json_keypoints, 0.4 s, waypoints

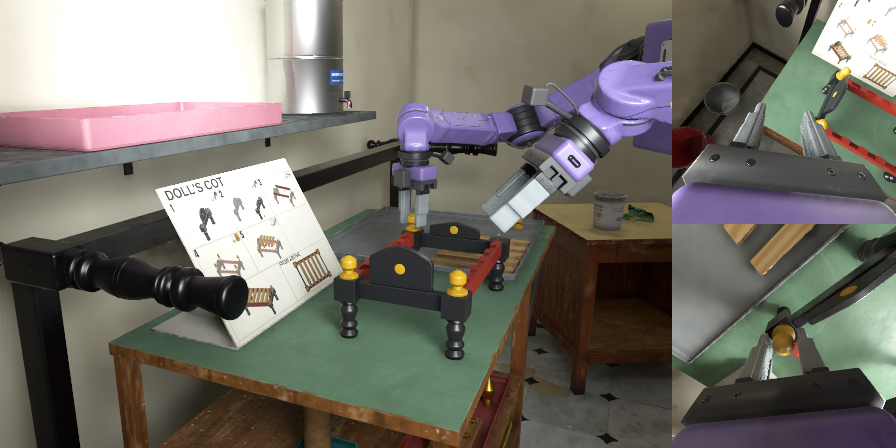R 561 -250 896, 0 0 -100, -56 83 0, 37. L 542 259 1027, 70 -10 -71, -14 -99 0, 50. Base. Camera 793 993 1204, -5 -97 -25, -100 5 -1
{"right": {"points": [561.0, -249.9, 1016.0, 576.7, -273.8, 896.0, 545.2, -226.7, 895.9]}, "left": {"points": [458.1, 270.9, 1112.4, 537.0, 224.2, 1027.4, 546.7, 293.8, 1027.3]}, "base": [0.0, 0.0, 0.000]}

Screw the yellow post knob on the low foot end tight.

{"right": {"points": [561.8, -251.5, 1016.1, 589.9, -249.1, 896.1, 533.4, -252.6, 896.1]}, "left": {"points": [458.4, 270.7, 1112.2, 537.3, 224.3, 1027.0, 547.0, 293.9, 1027.1]}}
